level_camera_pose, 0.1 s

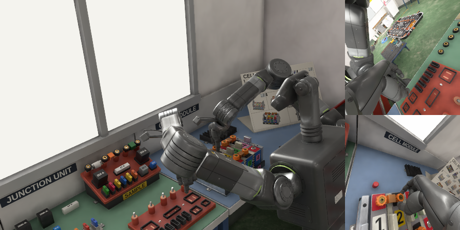R 116 747 1302, 0 100 0, -16 0 99, 12, tips 11 28 124, 16 66 126, 7 45 63, -10 43 56, -22 42 51. L -21 720 1010, 1 100 0, -38 0 93, 20, tips 15 -22 124, 15 -71 126, 7 -43 74, -10 -40 66, -22 -39 59. Base. Camera 1724, -3 41 91, 100 8 0
R529687575500600500484500599012t500500500i500500500m500500500r500500500l500500500 L495680503501600500462500593020t500500500i500500500m500500500r500500500l500500500 B500500500

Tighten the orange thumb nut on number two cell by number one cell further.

R529687575500600500485500599015t501498500i500502500 L495680503500600501446499584020l501500499
